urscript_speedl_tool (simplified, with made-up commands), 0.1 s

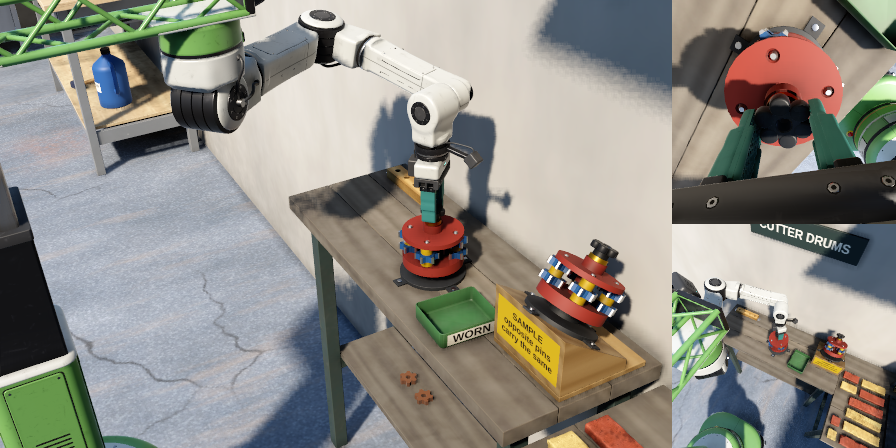R 142 836 1410, 0 100 0, -36 0 -93, 45. Base. Camera 990, -3 52 85, 100 7 0

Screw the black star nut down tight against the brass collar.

speedl(in_tool([0.000, 0.000, 0.000, -0.02, -0.03, 0.13]), a=5)
rq_move(92)
set_base([0.000, 0.000, 0.00])
